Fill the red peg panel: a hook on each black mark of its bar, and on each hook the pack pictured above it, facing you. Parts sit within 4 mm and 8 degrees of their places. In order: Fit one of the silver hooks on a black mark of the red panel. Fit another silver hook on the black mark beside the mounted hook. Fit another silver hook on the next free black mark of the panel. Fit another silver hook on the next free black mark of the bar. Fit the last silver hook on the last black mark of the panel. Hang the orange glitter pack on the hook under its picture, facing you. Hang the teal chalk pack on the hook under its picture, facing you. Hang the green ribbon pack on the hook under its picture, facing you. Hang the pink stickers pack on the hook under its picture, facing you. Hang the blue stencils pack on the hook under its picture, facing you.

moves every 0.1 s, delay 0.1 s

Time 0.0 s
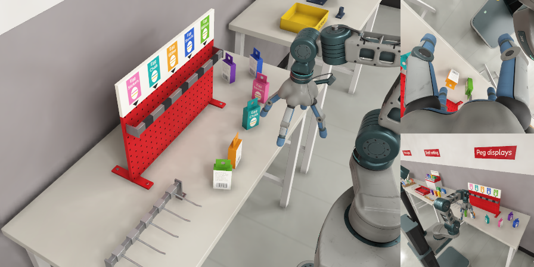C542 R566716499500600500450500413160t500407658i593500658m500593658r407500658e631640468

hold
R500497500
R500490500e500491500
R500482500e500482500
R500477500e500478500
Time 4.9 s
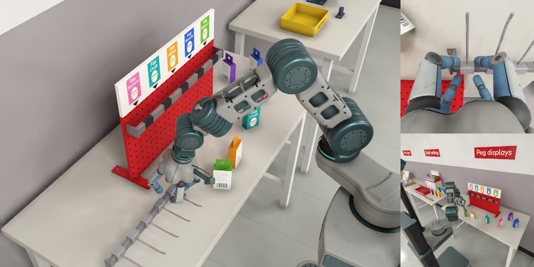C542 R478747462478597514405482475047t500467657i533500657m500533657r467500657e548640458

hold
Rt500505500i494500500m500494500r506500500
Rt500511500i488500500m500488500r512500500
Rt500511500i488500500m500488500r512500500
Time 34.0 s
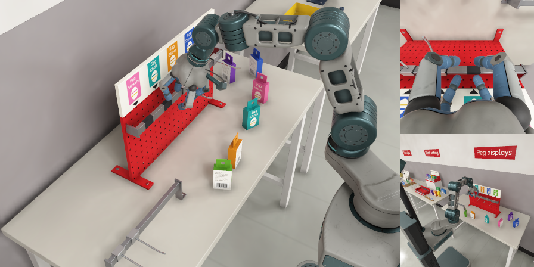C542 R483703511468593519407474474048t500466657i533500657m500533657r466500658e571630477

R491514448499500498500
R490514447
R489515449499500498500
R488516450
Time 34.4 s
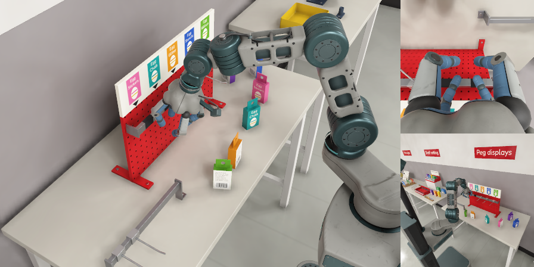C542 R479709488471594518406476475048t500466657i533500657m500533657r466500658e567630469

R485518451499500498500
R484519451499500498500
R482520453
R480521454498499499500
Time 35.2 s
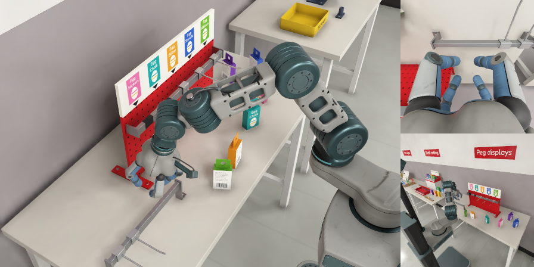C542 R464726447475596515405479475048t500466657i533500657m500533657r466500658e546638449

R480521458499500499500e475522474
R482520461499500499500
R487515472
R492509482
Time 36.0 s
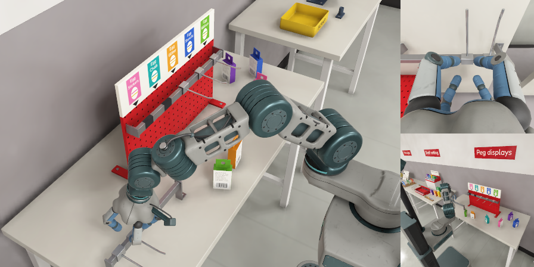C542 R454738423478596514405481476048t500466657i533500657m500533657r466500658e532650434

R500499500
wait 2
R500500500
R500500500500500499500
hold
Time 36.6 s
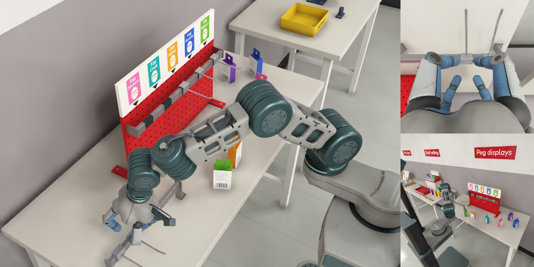C542 R454738423478596514405481476048t500466657i533500657m500533657r466500658e532650434

hold
R501511500
R501522501
R501526501
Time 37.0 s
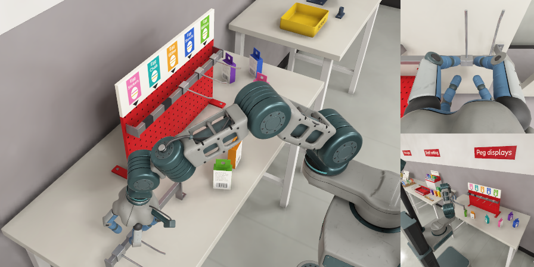C542 R454741423478597514405482476048t500466657i533500657m500533657r466500658e531650434

R501521501
R501512500499499500500
hold
hold
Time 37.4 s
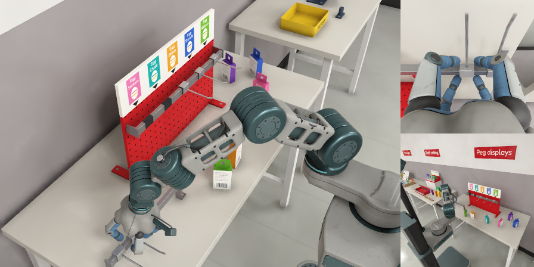C542 R454748423478597513405482475048t500466657i533500657m500533657r466500658e529654434

Rt500505500i494500500m500495500r506500500
Rt500511500i488500500m500489500r512500500
Rt500511500m500489500r512500500
Rt500502499i496500498m500497499r504500498
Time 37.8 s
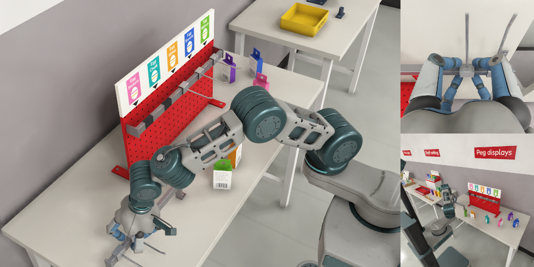C542 R454748423478597513405482475034t500474657i526500658m500527657r474500658e529654434

Rt500507496i487500493m500487494r514500493
Rt500515492i475500486m500475486r526500485
R501498500t500519490i469500482m500469482r532500481
R501488500
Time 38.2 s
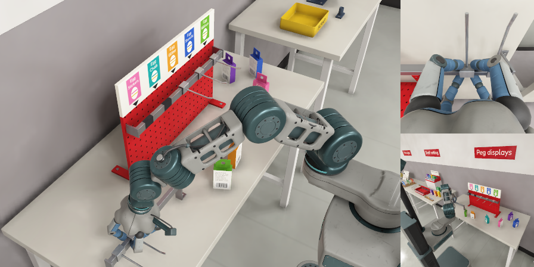C542 R454748423478597513405482475027t500477655i522500656m500523656r477500656e529654434

R501477501
R503468505t500516492
R506467513501501501500
R513468527
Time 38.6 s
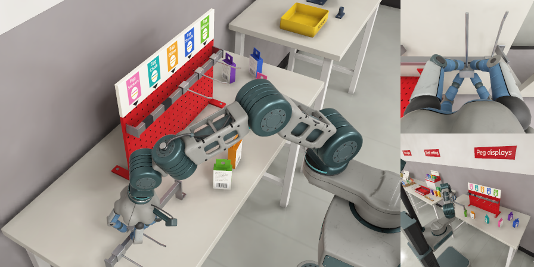C542 R455738425478597513405482475026t500478655i522500656m500523656r477500656e532650435

R519470538501500501500
R521472546501500501500
R521473545501500501500
R522473544501500501500
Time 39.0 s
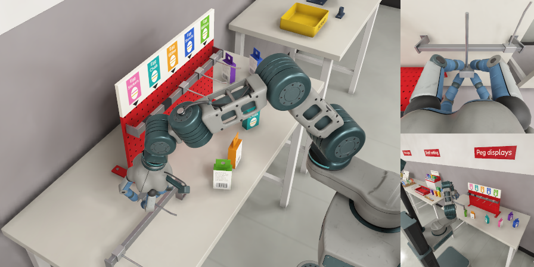C542 R462725441476596515405480475026t500478655i522500656m500523656r477500656e542640445

R522472545
R522472545501500501500e530488526
R521473545
R521473545501501501500
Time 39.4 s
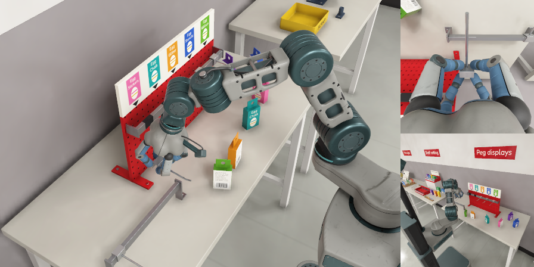C542 R472714460474595516406478474026t500478655i522500656m500523656r477500656e556633456

R519473546501501501500
R516476548501500501500
R511481551501500501500
R502487554501500501500
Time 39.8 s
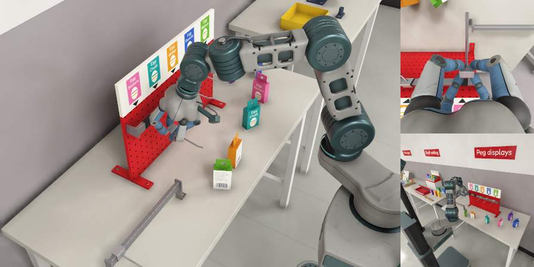C542 R479703481472594517406476474026t500478655i522500656m500523656r477500656e567629465

R495492554501500501500
R491496553
R489499549501500502500
R491500537
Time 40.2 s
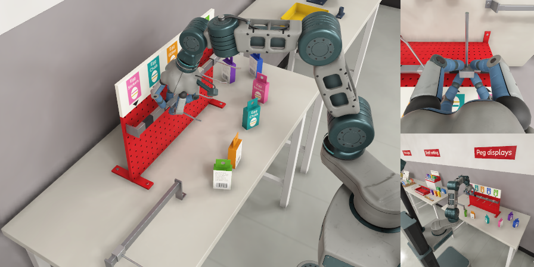C542 R477700504471594517407476474026t500478655i522500656m500523656r477500656e566631473

R494500523
R497499511
R498500505
hold
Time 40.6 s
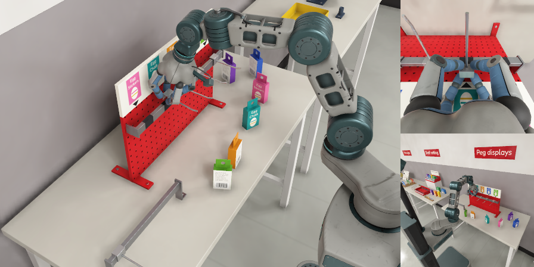C542 R475700513470594518407475474026t500478655i522500656m500523656r477500656e563633478

hold
hold
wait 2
R499505500501500501500t500515493m500471482
R498509500
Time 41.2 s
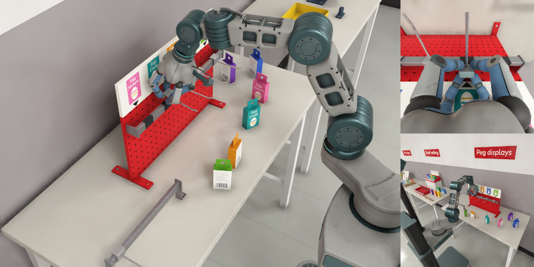C542 R474700513469593518407474474026t500478655i522500656m500523656r477500656e562633478

R498508500
R498506501
R498504501499499499500
R497503501498500498500
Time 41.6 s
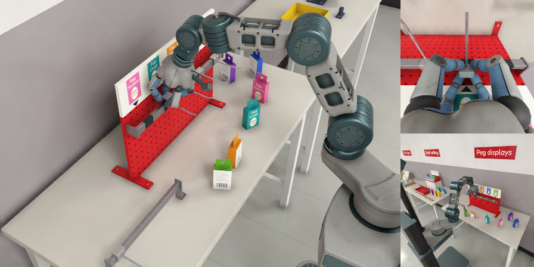C542 R473703513469593519407474474026t500478655i522500656m500522656r478500656e562634478

R497505502497500495500
R497508502496500494500
R498512501497500495500
R499512501
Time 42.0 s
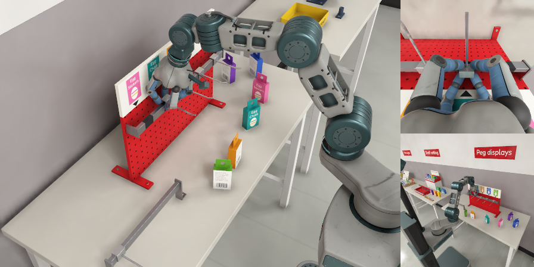C542 R473706513475596514406479475026t500478655i522500656m500522656r478500656e557637480

R499512501t500517491i471500482m500472483
R499512501
hold
hold
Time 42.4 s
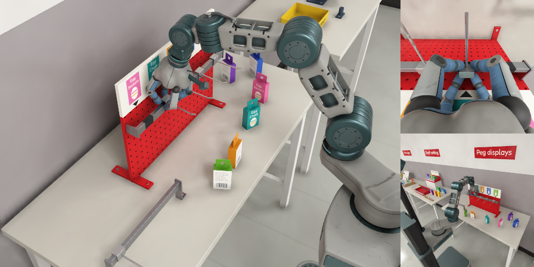C542 R473706513475596515406479474025t500478655i521500655m500523656r478500656e556637480

Rt500514493i474500485m500474485r527500484
Rt500509497i483500492m500483492r518500491
R500508501501501501500t500503499i494500498m500494498r506500498
R500508501503501504500t500499500i501500500m500501500r499500500
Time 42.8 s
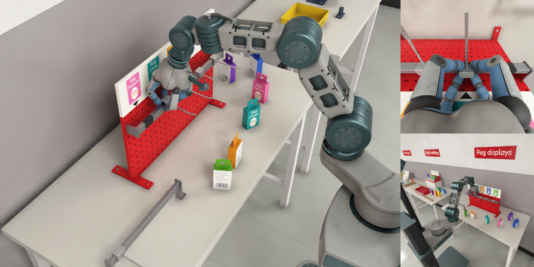C542 R473707513474595515406479474026t500478655i522500656m500523656r477500657e557637480

R500505501504501506500t500497500i503500500m500503500r497500500
R500502501504501506500t500495500i505500500m500504499r496500499
R500498501t500492501i508500501m500507500r493500499
R500493500t500490502i509500501r492500500
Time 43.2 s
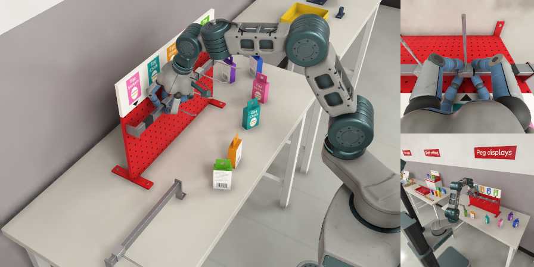C542 R473708514467592521407473474035t500473655i526500656m500527656r472500657e561635478

R501487499i506500501m500505501r495500500
R502481497t500498502r498500501e506498499
R503479493t500501501
R504483486
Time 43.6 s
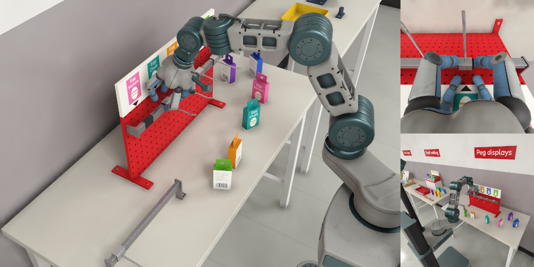C542 R473702513467592521407473474048t500465658i533500657m500533657r466500657e563634478

R499496470
R494508455499500499500
R492514448499499498500
R492514447499500498500
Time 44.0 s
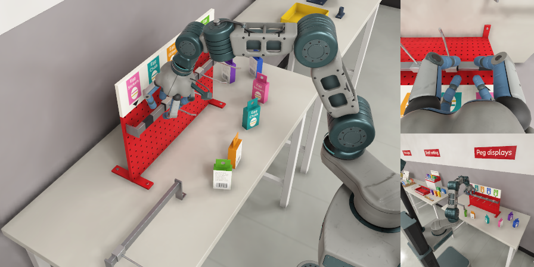C542 R472701498468592520407473474047t500467658i533500657m500533657r466500658e564632473

R492514446499500498500
R492515446499500498500
R491516446499500498500
R490516447499500498500
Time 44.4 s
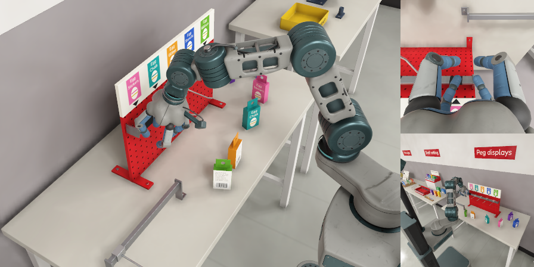C542 R469708475470594519406475475047t500467658i533500657m500533657r466500658e559632464

R488517448499500498500
R486519449498500498500e479512478
R484521450
R483522453499499499500
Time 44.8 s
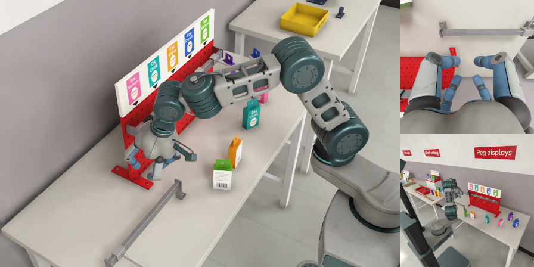C542 R464716453473595517406478475047t500467658i533500657m500533657r466500658e551635454

R481523453499499498500
R480524454
R479525455499500499500
R480524454498500499500
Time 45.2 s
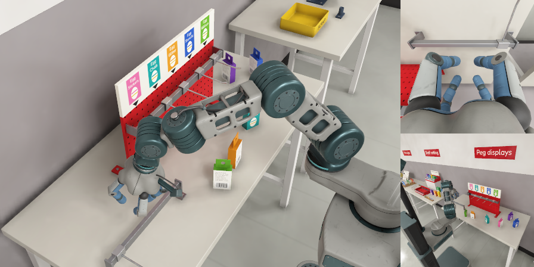C542 R456726433476596516405480475047t500467658i533500657m500533657r466500658e539642441

R480523455498500499500
R482521460499500499500
R487516470
R491510481
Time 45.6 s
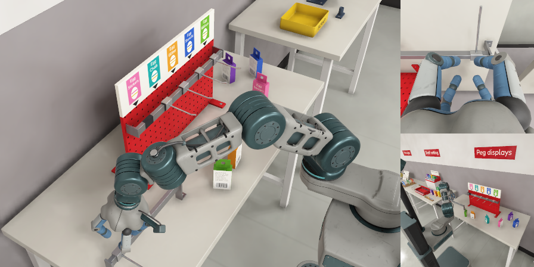C542 R448736414478597514405482476047t500467658i533500657m500533657r466500658e528652428

R495505491
R498502496
hold
R500500499
